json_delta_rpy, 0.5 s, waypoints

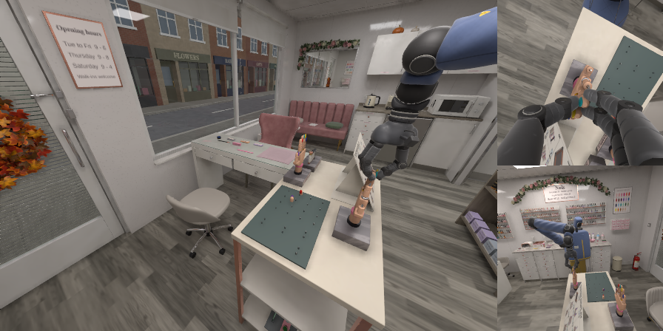R 741 -214 1123, -2 4 -100, -11 99 4, 3, tips 0 -12 175, 15 15 177, -15 12 176. Camera 141 26 1412, 83 30 -47, 34 -94 0

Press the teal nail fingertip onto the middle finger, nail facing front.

{"arm": {"position": {"x": -1.1, "y": -2.1, "z": 2.0}, "rotation": {"roll": -0.4, "pitch": 0.0, "yaw": -0.5}, "grip": 0.09, "thumb": {"thumb_x": 0.0, "thumb_y": -6.1, "thumb_z": 0.5}, "index": {"index_x": 0.0, "index_y": 5.5, "index_z": 0.4}, "middle": {"middle_x": 0.0, "middle_y": 4.9, "middle_z": 0.2}}}
